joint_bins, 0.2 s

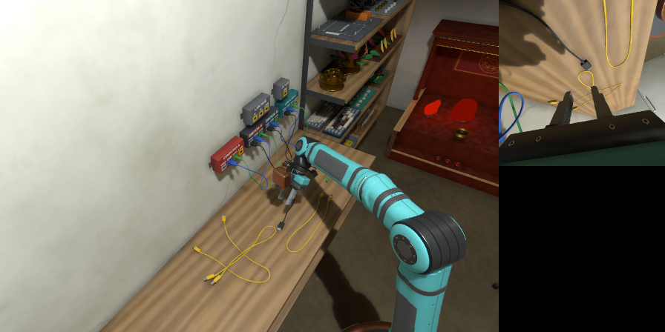R joints 28 10 99 32 88 -112, 677 -187 115, 3 59 -81, -98 18 9, 35. Camera 213 449 1037, 52 -51 -68, -73 -68 -6

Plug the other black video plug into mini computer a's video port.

127 133 129 133 141 104 81
